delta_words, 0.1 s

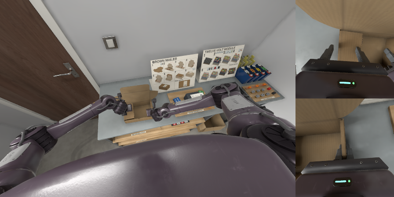R 37 752 360, -10 81 57, 98 0 17, 9. L -167 688 324, -7 93 36, 98 0 18, 72. Base. Head -12 58. Camera 779, 0 85 53, 100 0 0

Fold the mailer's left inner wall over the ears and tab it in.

R left 1 down 2 tipaway 1 close 3 L right 2 down 22 near 1 tipaway 3 close 12 B500500500
